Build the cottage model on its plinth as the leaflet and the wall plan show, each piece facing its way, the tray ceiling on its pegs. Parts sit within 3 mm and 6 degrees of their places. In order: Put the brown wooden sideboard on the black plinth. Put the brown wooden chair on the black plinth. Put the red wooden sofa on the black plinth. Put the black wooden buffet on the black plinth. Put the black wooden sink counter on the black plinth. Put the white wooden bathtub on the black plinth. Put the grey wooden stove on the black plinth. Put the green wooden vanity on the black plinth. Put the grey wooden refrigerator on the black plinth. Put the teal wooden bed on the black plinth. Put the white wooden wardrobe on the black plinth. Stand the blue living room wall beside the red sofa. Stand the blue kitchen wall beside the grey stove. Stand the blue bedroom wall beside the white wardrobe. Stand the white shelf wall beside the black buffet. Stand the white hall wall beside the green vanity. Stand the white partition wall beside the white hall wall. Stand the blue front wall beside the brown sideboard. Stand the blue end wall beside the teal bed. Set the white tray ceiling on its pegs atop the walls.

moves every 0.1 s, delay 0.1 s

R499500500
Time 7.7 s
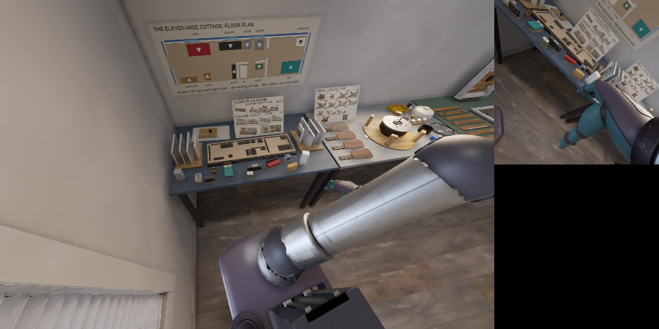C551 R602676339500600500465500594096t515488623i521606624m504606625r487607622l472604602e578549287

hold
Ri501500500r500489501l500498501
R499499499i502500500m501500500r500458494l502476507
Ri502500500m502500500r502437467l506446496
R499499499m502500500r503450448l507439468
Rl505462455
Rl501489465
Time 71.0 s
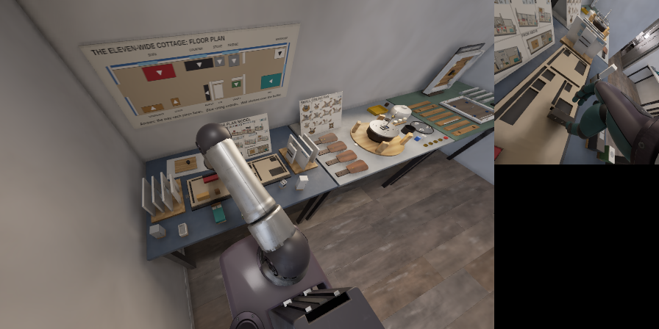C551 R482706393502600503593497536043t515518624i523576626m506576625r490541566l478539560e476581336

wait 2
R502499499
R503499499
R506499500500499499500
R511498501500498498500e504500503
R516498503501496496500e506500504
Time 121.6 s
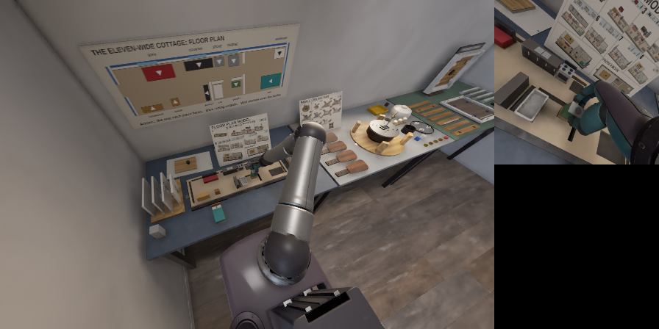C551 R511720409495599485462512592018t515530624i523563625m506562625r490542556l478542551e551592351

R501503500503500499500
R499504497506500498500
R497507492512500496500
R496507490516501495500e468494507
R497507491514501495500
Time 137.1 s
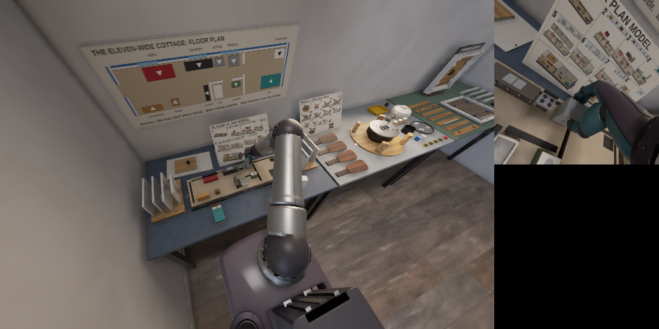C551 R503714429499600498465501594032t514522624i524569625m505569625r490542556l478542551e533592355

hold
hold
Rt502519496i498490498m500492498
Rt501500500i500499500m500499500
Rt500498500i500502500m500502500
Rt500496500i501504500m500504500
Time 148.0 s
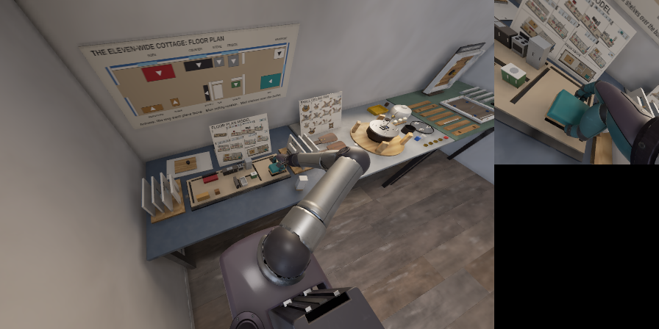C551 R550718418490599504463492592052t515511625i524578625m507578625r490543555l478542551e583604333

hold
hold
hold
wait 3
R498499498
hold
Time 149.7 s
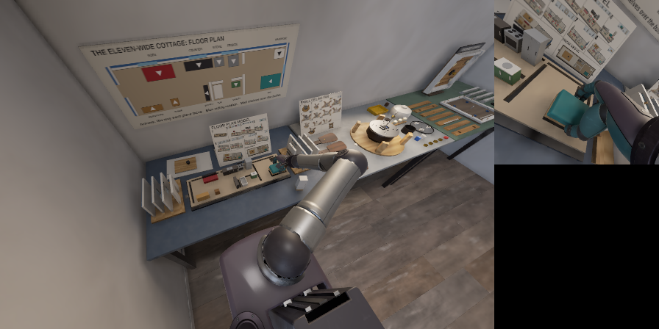C551 R551721419492600505465492593052t515511625i524578625m507578625r490543555l478542551e584607334

R499510500
R501506498
R503503498
R502502498500500498500
R500504499498500496500
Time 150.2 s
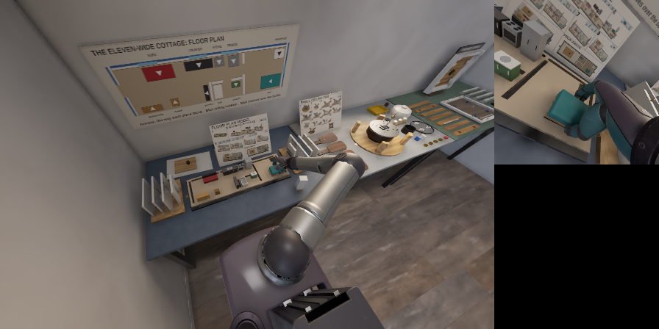C551 R551725419492600506465492593052t515511625i524578625m507578625r490543555l478542551e584611334

R496507500496500494500
R495509501495501492500
R495508501496501493500
R497506500
hold
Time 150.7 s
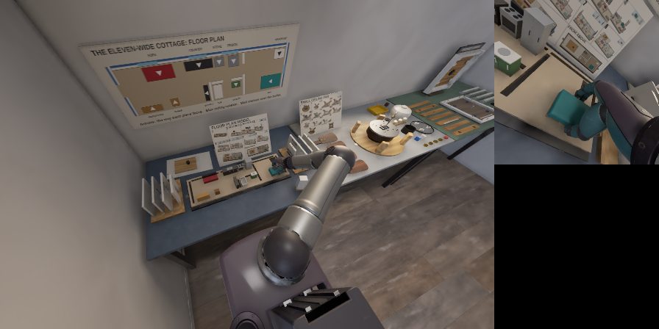C551 R551728419500600501465499594052t515511625i524578625m507578625r490543555l478542551e577608339

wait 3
Rt501519498i499490499m499490498
Rt501500500i500500501m500499500
Rt500498500i500502500m500502500
Rt500496500i500504500m500504500
Rt500492499i500509499m500510499r500499502l500499501
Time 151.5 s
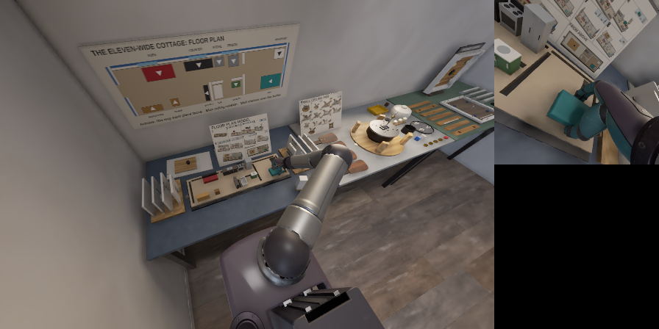C551 R550728419501600501466500594056t515509625i524579626m507580625r490543555l478542551e575607341

Rt500494500m500508500r500496504l501497503
Rt500498500m500504500r500499505l500499504
Rt500502500i499501500r500499503l500499503
Rr500501505l501499506
R500498499
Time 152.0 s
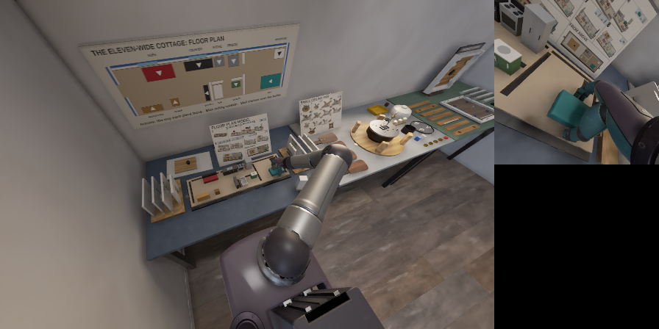C551 R550728419501600501466500594069t515504624i524588625m507588625r490541560l478540555e575607341

R500495499t500501500
R500489499r500500502
R499478499
R499464499r500499501
R502452496500501500500r500499501
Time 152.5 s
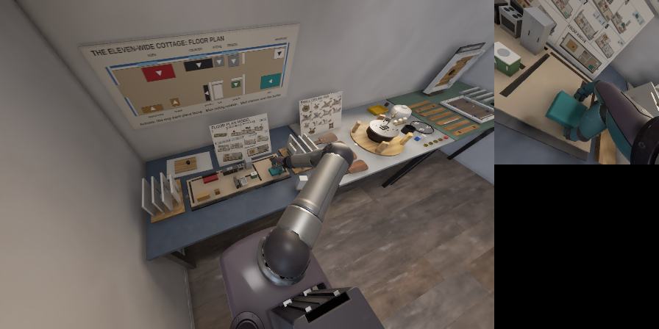C551 R551726419501600501466500594067t515505624i523588625m507588625r490541565l479539559e575605341

R508446492500503500500
R518448483500506500500
R530455472500509500500
R542465461500513501500
R551476454499515501500
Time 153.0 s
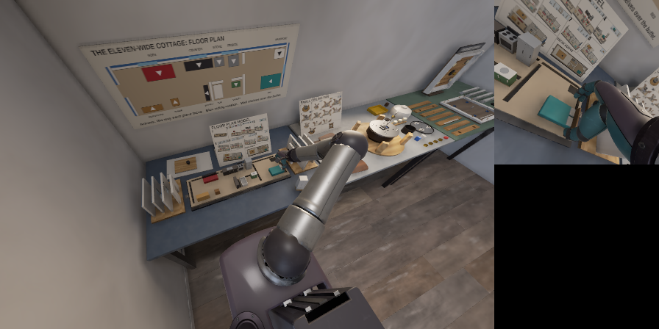C551 R555707416501600501470499596067t515505624i523588625m507588625r490540566l479539559e576587335

R554484451499516501500
R554488451499516501500
R550491454500514501500
R543492459500512501500
R534495468500510500500
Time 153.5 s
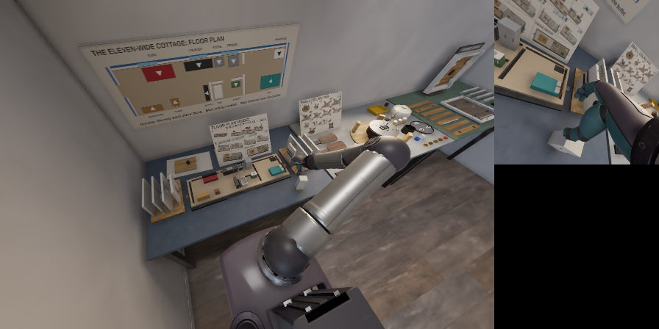C551 R575700398500600500491500600067t515505624i523588625m507588625r490540566l479539559e588578317

R523498478500507500500
R513501487
hold
hold
hold
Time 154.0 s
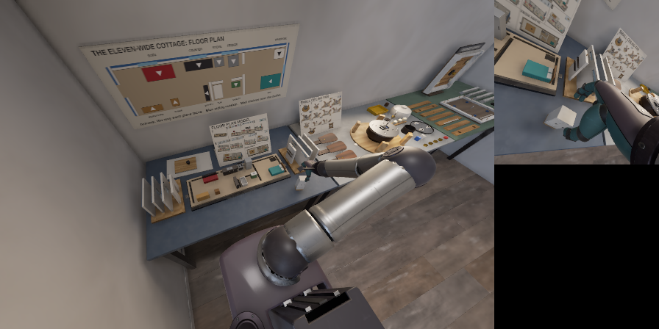C551 R585699389500600501500499600067t515505624i523588625m507588625r490540566l479539559e593577308

hold
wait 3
R500507499t500505500i500494500m500495500
R500516499
R500525499t500505500i500495500m500495500
R500530500t500505500i500495500m500495500
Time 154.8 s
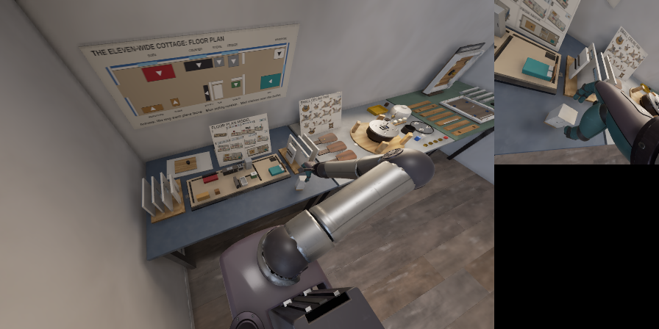C551 R585702389500600500500500600059t515510624i523583625m507584625r490540566l479539559e594579309

R499528500m500495500
R499523499t500504500i500497500
R499514499t501508500i500496500m500496500r500500499
Rt500502500i500499500m500499500r500500501
Rt501509499i500495500m500495499r500500499l500501499
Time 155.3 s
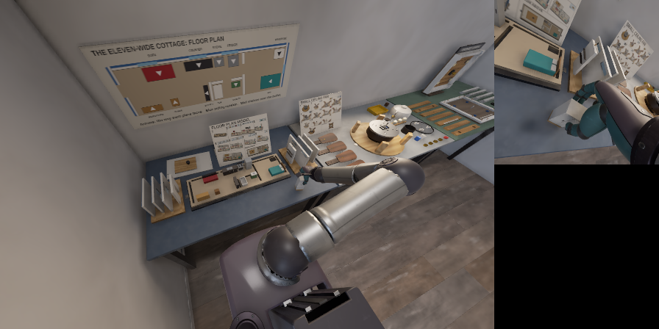C551 R585712389500600500500500600045t515517624i523577625m507577625r490540566l479539559e597589310

Rt500498500i500501500m500501500r500500501l500501500
hold
Rl500500501
Rt500504500i500495500m500495500
Ri500495500m500495500
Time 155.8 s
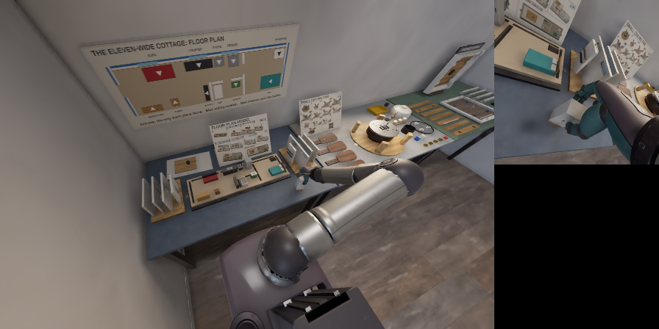C551 R585712389500600500500500600046t515517624i523577625m507577625r490540567l479539560e597590310

Ri500495500m500495500
Rt500504500i500495500m500495500
Rt500504500m500495500
Ri500495500m500495500
Rt500501500i500499500m500499500r500500499
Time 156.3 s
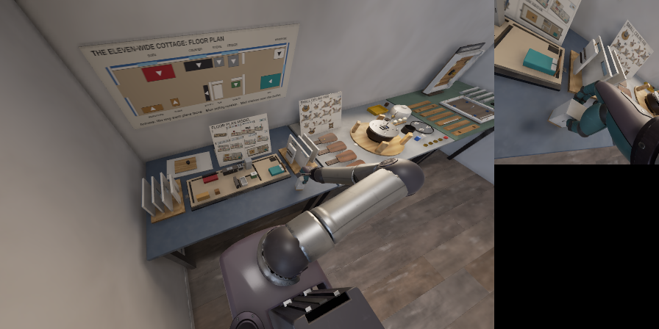C551 R585712389500600500500500600032t515523625i523569625m507569626r490540567l479539560e597590310

Rt501514497i499494499m499494498r500500498l500500499
Rt502527491i499488496m499489495r500500497l500500497
Rt503535487i498483495m499484493r500500497l501500497
R499498499t503533487r500500497
R499491499499500500500t503533487i498482494m499482493r500500497l501501498
R499482500r500500497l500500498
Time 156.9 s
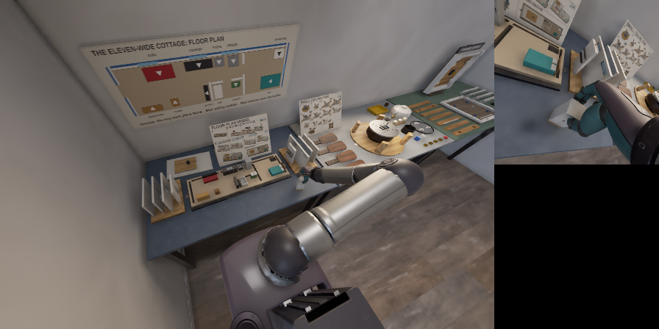C551 R585712389500600500500500600028t516526624i523569625m506568625r490540562l479539557e597589310

R497465504499499500500r500500497l500500498
R493450511499497500500m500483493r500500497l500500498
R485441525498495501500
R475442539497492502500r500501498l500501498
R466452554496491502500
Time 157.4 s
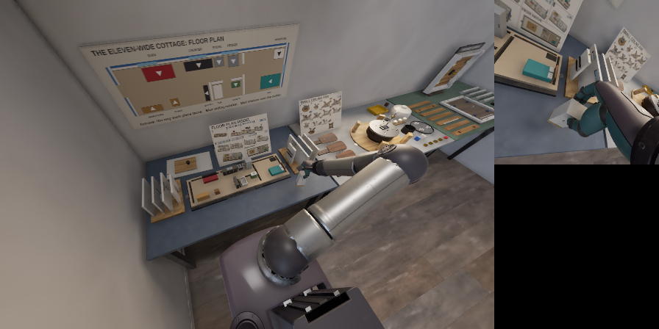C551 R583697394499600498497502600028t516525624i523568625m506568625r490540559l479540553e585572316

R460464564496489502500
R456478570496488503500r499501499l500501499
R455488573496488503500
R454496574495488502500e449532555
R454501573495488502500r500501499e452544553
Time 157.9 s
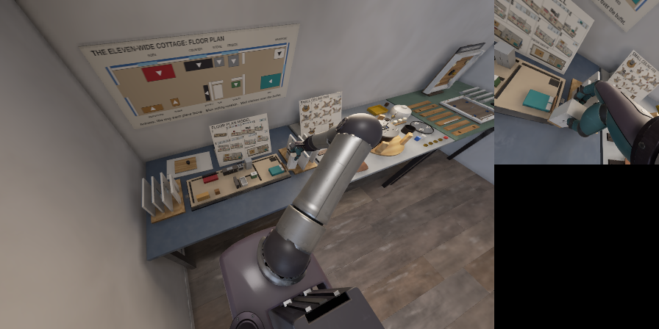C551 R568686419496600492482507598028t516525624i524568625m506568625r490542557l478541552e564573336

R455508570496488501500e456555549
R458514565496489501500
R465523554497491501500
R473531541498493501500
R483532525499495500500
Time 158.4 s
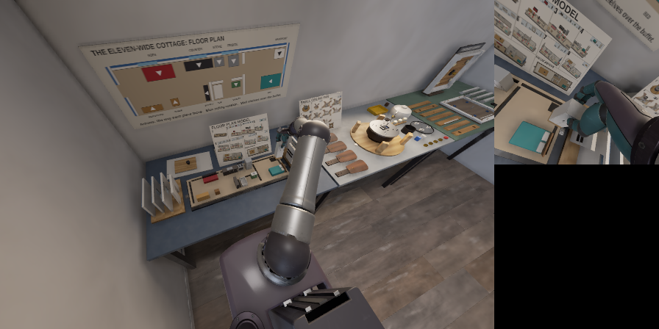C551 R553690443495599485468513594028t516525624i524568625m506568625r490542556l478542551e551592351

R491527513500497500500
R496516505
hold
hold
R499500499
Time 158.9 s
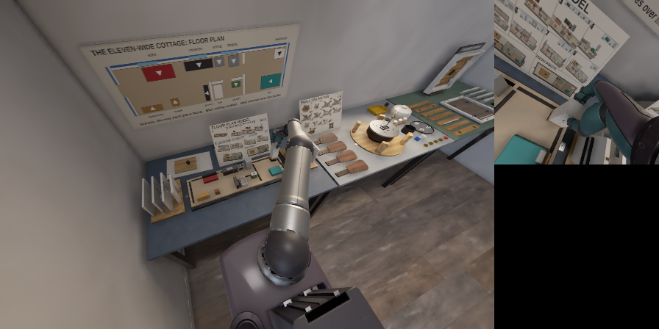C551 R549700450496599483464514592028t516525624i524568625m506568625r490542556l478542551e547610355

hold
hold
hold
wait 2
R500502499500499501500
R500506499
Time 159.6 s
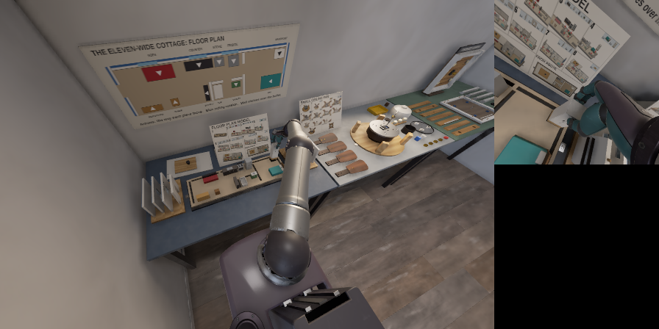C551 R549700450496599484464514592028t516525624i524568625m506568625r490542556l478542551e547610355

R500509499499499501500
R499509499499499501500
R499508499
R499507499
R500504500
